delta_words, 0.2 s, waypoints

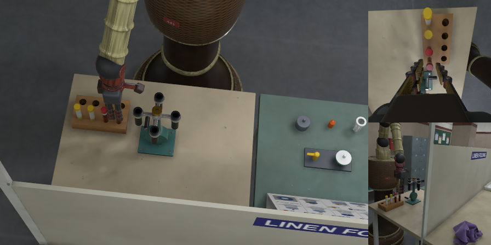R -148 1775 890, 0 100 0, 9 0 100, 36. Camera 1908, 4 90 43, 100 -4 0

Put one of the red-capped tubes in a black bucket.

R down 2 away 1 cw 1 close 24
